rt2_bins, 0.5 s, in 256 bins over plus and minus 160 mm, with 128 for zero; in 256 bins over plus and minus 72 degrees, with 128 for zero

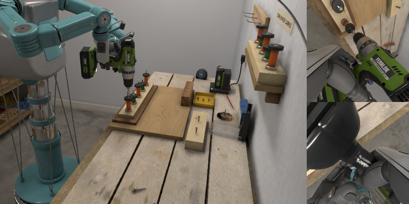R 453 -196 266, -6 72 -69, 1 -69 -72, 0, tips 20 57 110, 21 44 88, 5 37 79. L 492 -211 301, 15 -96 26, -4 25 97, 70, tips 15 13 123, 15 -103 124, 6 -43 74. Base. Camera 754 -1323 648, -7 90 -44, 99 10 3

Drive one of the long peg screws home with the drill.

0 128 127 128 128 127 130 255 128 128 128 128 128 128 128 128 128 129 127 121 128 128 130 113 128 128 128 129 128 128 128 128 128 128 128 128
